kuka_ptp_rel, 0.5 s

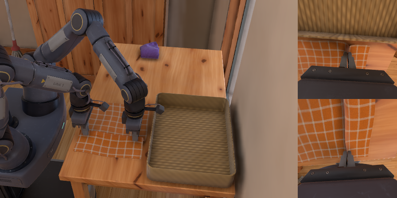R joints -34 24 3 121 -23 49 55, 315 -44 832, 0 0 -100, -2 -100 0, 2. L joints -25 53 11 74 -28 68 46, 505 -49 832, 0 0 -100, -1 -100 0, 3. Torso joints 392. Base. Camera 636 -846 1742, -8 74 -67, 99 11 1

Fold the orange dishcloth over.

R: PTP_REL {A1 -9.57, A2 6.62, A3 2.35, A4 -14.03, A5 1.20, A6 14.57, A7 7.88}
R: GRIP(0.0)
L: PTP_REL {A1 8.71, A2 -10.66, A3 2.23, A4 6.34, A5 4.20, A6 -0.75, A7 -8.56}
L: GRIP(5.5)
